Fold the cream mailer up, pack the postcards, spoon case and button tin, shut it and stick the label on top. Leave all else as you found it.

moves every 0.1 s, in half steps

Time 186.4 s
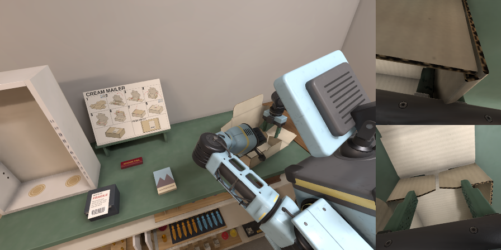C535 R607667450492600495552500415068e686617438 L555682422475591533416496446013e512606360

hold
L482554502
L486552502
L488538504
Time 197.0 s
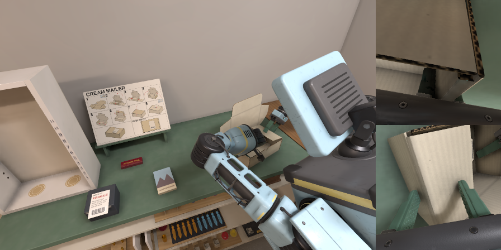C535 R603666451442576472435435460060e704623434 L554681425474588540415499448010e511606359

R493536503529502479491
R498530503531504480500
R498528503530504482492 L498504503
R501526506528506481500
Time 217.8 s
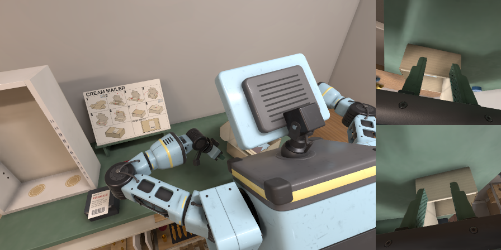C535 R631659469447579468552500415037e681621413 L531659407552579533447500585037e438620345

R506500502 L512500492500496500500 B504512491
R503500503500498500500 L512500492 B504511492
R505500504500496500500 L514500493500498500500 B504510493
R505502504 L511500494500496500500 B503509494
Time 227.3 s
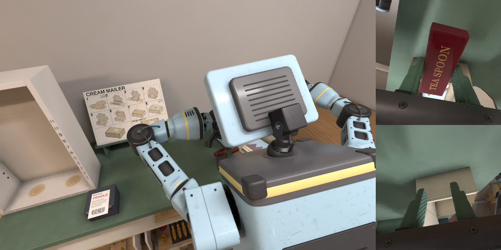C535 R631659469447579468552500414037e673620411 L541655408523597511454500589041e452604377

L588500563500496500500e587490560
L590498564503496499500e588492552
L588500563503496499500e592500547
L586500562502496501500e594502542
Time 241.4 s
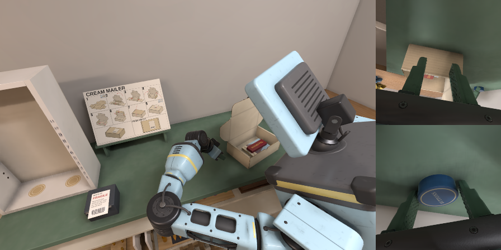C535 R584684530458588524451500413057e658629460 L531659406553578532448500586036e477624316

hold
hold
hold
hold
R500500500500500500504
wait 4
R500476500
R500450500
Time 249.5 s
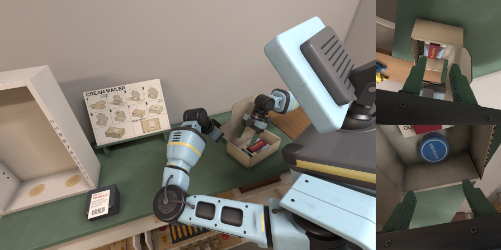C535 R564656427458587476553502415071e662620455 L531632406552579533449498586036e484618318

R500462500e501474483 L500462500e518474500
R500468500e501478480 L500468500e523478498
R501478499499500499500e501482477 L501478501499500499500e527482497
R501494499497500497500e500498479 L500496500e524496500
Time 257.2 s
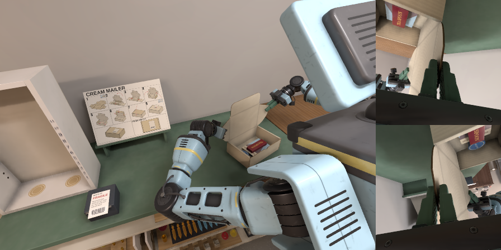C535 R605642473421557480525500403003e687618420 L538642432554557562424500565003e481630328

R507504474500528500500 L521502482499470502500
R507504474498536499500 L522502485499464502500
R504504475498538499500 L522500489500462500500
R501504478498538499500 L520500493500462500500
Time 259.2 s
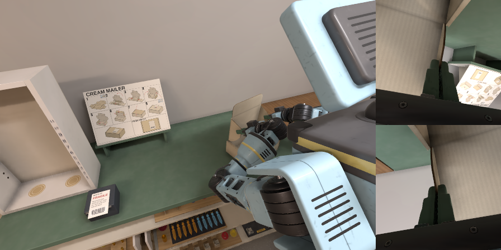C535 R600643457463550578410499457002e693637408 L555643429447551568422501438002e526648354

R514524474531498519500e548530453 L520518476533502520500e508544452
R514526474531498519500e544534449 L520520476533502520500e515550442
R512528477530500521500e537536445 L517522477532502522500e518548437
R512532477532500522500e531536442 L516526479532502522500e519546435
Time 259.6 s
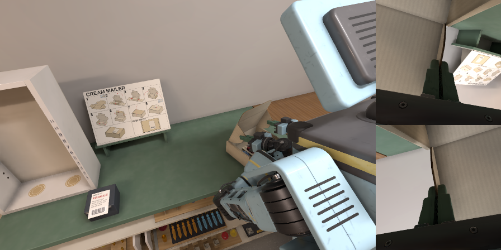C535 R603647452456524587410495456002e702644397 L559648424441524577421504438002e529658343

R511532479533500520500 L515526481532502522500e513538441
R510532481529500518500 L516526483531502519500
R507522488519500510500 L510516490520504513500
hold
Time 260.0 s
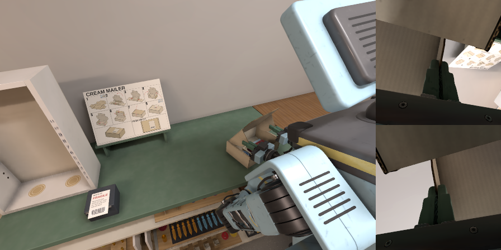C535 R605652449455503589411494455002e705651387 L560652421440504580421506439002e530664334

R498506499 L504500502502502501500
hold
hold
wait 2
R498504499499498497522
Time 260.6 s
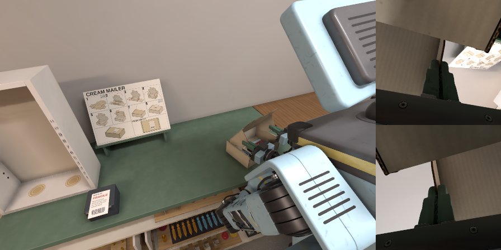C535 R605652449455503589411494455002e705651386 L560652421439504579421506439002e531664334

hold
hold
L500498500
R506500489
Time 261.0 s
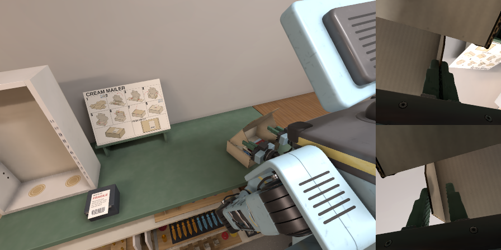C535 R605652448454504589411494455024e706650387 L561652421440504580420506440002e530664334

R524498456
R536494433500494500540
R538488443498486499540e561462483
R533484472497480496536e564440503
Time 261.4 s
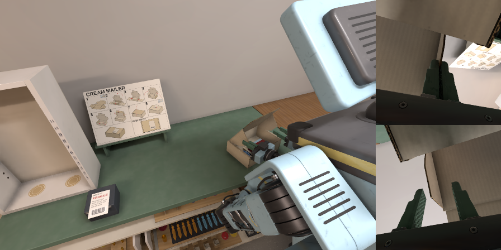C535 R610652439451504587413495452041e715647382 L561652421441504580420506440002e530664334

R523482503497472496500e564424516
R518480521496464495500
R517478527497462494500
R517478527497462494500
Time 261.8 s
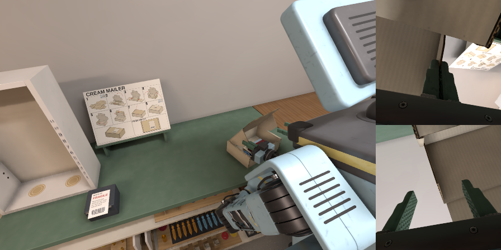C535 R615647440434508574425496434070e727629386 L561652421441504580420506440002e530663334

R517476527497462494500
R517476527497462494500
R517478527497462494500
R516478529497462494500
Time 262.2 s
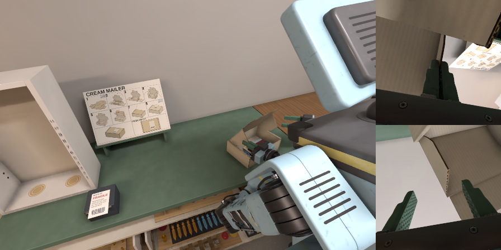C535 R619642446415514550449497414070e733617386 L561652421441504580420506440002e530663334

R517478527497462494500
R515478526496462495538
R509476525496462495500
R498474524497462494500e469516536
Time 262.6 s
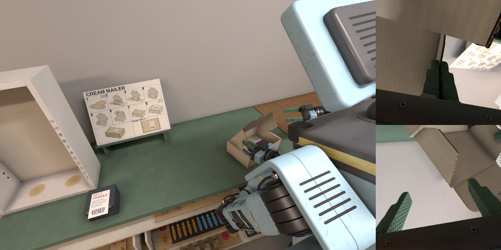C535 R622638451406519528471496404087e732618388 L561652421441504580420506440002e530663334

R484472521497460494500
R472472519497460494500
R464468517497462494500
R459470517495462493500
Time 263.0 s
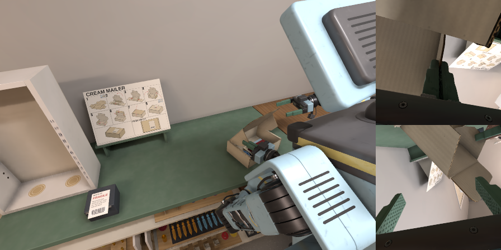C535 R617630456403524496503494400108e720622400 L561652421441504580420506440002e530664334

R458470518497462494500
R458470518497462494500
R459470517498464492500
R457468516498464492500
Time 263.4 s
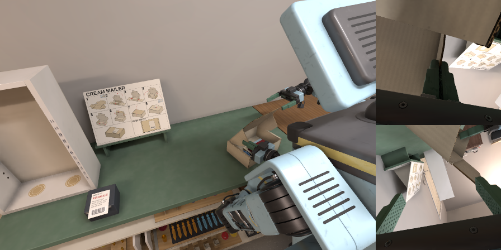C535 R608624461409528469530490405108e700620414 L561652421441504580420506440002e530664334

R457470513497464494500
R452476504497468494500
R441484487497476494500
R431492467496486495500
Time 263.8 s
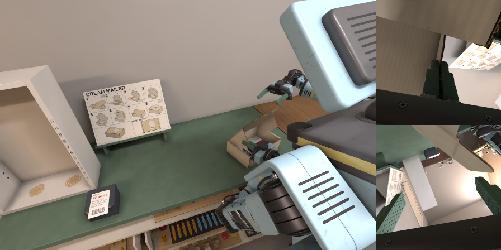C535 R598619461420530448550486415108e679612423 L561652421441505580420506440002e530664334

R423502449495494497500
R431508442
R468514453498500499500
R502518467
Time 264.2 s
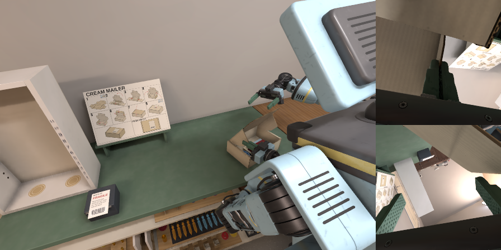C535 R584620450423530444553483417108e676616423 L561652421441504580420506440002e530664334

R520526475495502497500
R521530473491500495500
R518542475490500493500
R512548482490500493500
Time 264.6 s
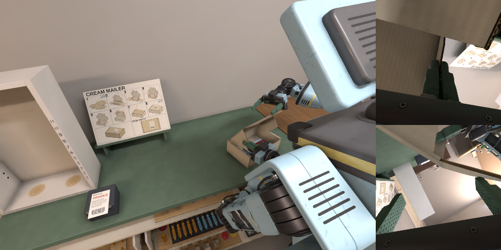C535 R588626445423530444551477417108e682620420 L561652421441503580420506441002e530664334

R507550490490498493500
R503552495489498492500
R498552499483500489500
R496552503481500485500
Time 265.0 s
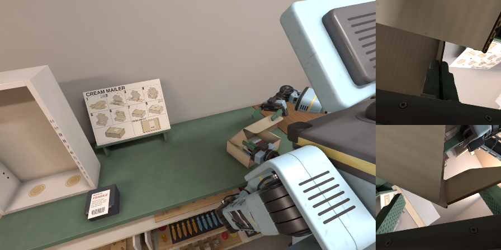C535 R589634444425528441550467420108e681624419 L561653421440504580420505440002e530664334

R495548509479500484500
R494542511481500485497 L500498500
R494532511484500487500
R494524511490500490494
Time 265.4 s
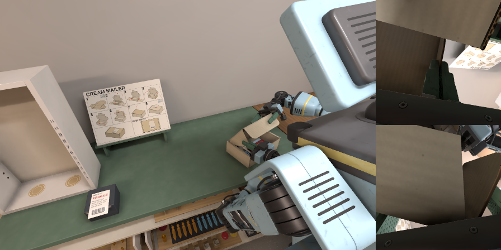C535 R588644445428526435546447428106e674624420 L561653421440505580420505440002e530664334

R495516509497502496500
R497516505
hold
hold
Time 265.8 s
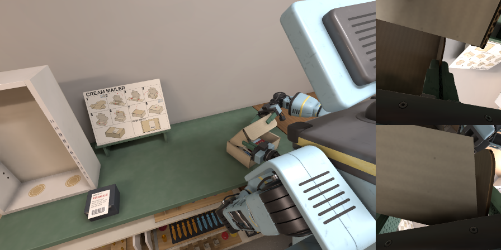C535 R587645446428525435545446429101e672624420 L561653421440505580420505440002e530664334

hold
R501508503501498498496 L502496501504502502522
R502508505 L505496496
R501508507503496499500 L530496466503498499500
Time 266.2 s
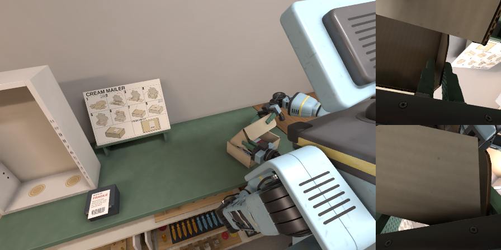C535 R587645447429525434546446429097e670624420 L561652420440504580420505440019e530664334

R502508508 L553500435500494500515e557528458
R504506509501496498500 L549498426497492501500e567536434
R504504509 L523498433495492504500e554530425
L483498443491490509500e524522431
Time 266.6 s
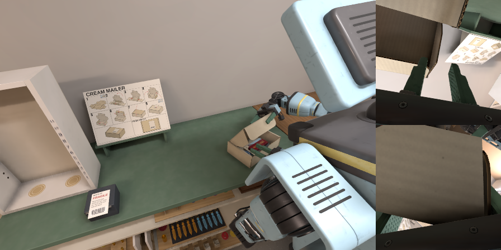C535 R588646448431525433548446430097e667623421 L570651406437505577423503436034e542670322

R501506503504500500496 L450500453484490512500e495514438
R506514497514500508500 L421500462481488515500
R509522491524500515494 L403500466480488516500
R511528488528500520500 L396500469480488516500e454500446
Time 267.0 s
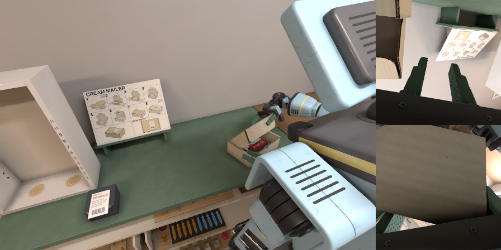C535 R589647447429527435551455426091e671624420 L554651397430508571429487431034e536672311

R511530488532500522497 L396502469480486516500e457498445
R510532490531500519500 L396502469478486515500e446492457
R509532491527500517500 L396500469478488515500e435484465
R507532495525500516500 L396500469478488515500e432480466
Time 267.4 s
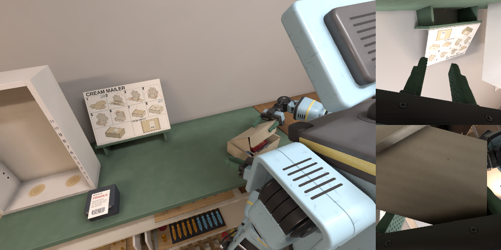C535 R591652444425530440555478420089e680630416 L535651391424509564436470429034e524670301

R507530495524500515500 L396500469480486516500e434476467
R507532495525500516500 L395500471480486516500e432470466
R508532493525502513511 L398502470478488515500e435466465
R509528491512502504500 L396502469477488517500e434460462
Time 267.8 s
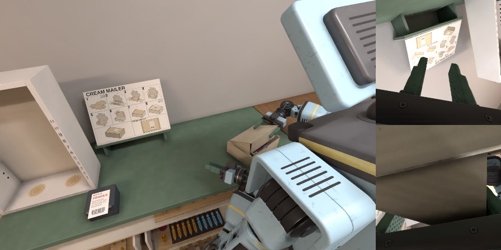C535 R592658442421530447557503418089e685634413 L509652384416509554449450430034e510663293

R509524491495500493518 L394500468477488517500e434456462
R509522491484500487500 L397498467480490516500e433446459
R509526491482500483518 L402502467478496515500e432436454
R507518495482500483500 L404500464478504515500e427416442
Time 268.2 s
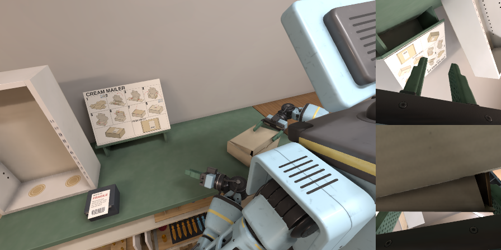C535 R593660440422530446556498417110e685635412 L490652377412506548460435435034e495652284

R506516494482500483500 L407500461480510516500e423396436
R503514495484500487500 L414498458481518515500e421368439
R503512495487500491500 L418500458481524515500e424342452
R504514497 L422500460479526514500
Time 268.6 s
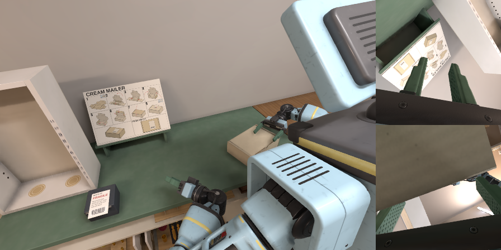C535 R594662439424529442556485418110e684634412 L468651367418503558463421452034e478624272

R504516497495498493460 L422498460479526514500
R504498500501498494460 L424500464480526512500
R505472503507498495460 L424500464482526513500
R504452514514500494460 L423496461482524513500
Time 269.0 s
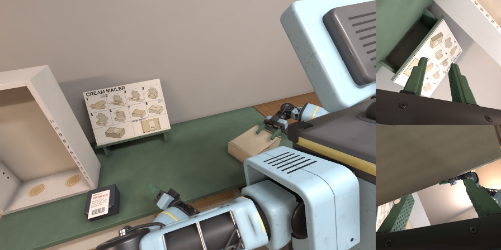C535 R594660439424531443556485418072e685633413 L451651359431505572464411471034e468587277

R505454525519498490460 L419496456479526514500
R505468532522498485464 L413498455479526514500
R504480539523498483500 L413500455479526514500
R504484543525498479500 L413500455480528516500e502474526
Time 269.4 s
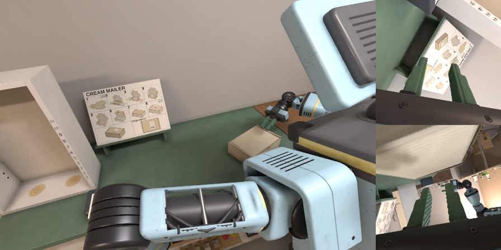C535 R596652446429547448556493417022e686625417 L433651350446510583470405492034e469570286

R506488544523498478500 L415500454480528516500
R506488544523498478500 L414500454479528514500
R507488542525498479500 L411498454479528514500
R506490535521498482500 L416500457479526514500
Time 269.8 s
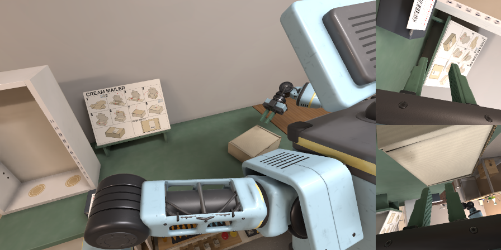C535 R597649455439566457556499417022e682616422 L414650341463518591482402512034e468571288

R501494519 L420500459481526515500
R500498504 L430500465484522512500
L460500478489512508500
L486498492
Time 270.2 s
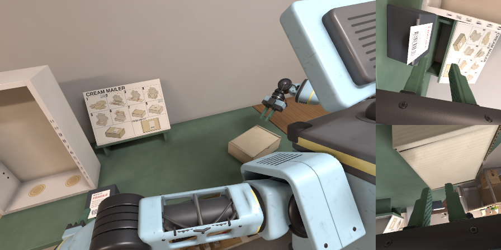C535 R597648458442571460557500418022e680614423 L401650334475525594493403524034e467580285

L500498500
hold
L500500496
L499496481
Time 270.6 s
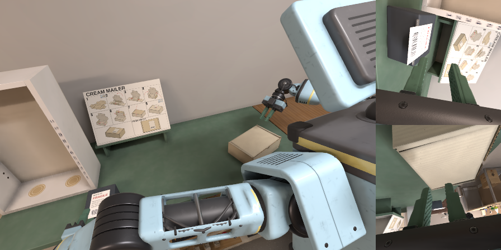C535 R597648458442571460557500418022e680614423 L400650333476526593493403525034e467580285

R500502500 L500490470
L501492480
L501498494
hold
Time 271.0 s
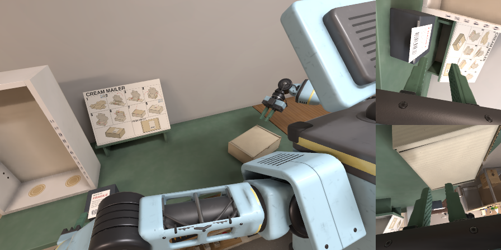C535 R597648458442571460557500418022e680614423 L400648329475526593493403525034e467579285

hold
L512500502500498500500
L523500503
L519498503500498500500
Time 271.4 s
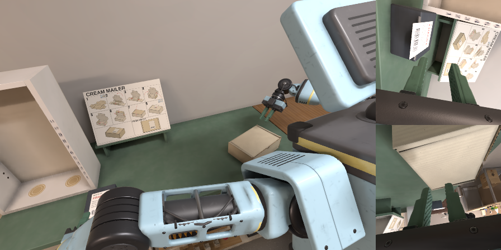C535 R597648458442571460557500418022e680614423 L403649329474526593493403525034e468576286

hold
hold
hold
L496516507e496516503
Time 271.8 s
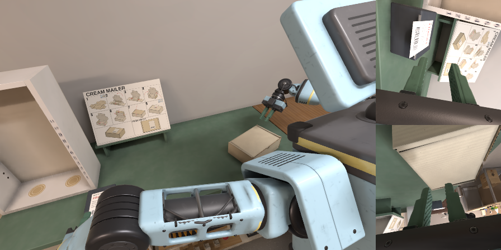C535 R597648458442571460557500418022e680614423 L404648329474526593493403525034e468575286

L493530517500502500500e495534493
L489548524e497552471
L486556526500502500500e508576447
L486550526e512584436
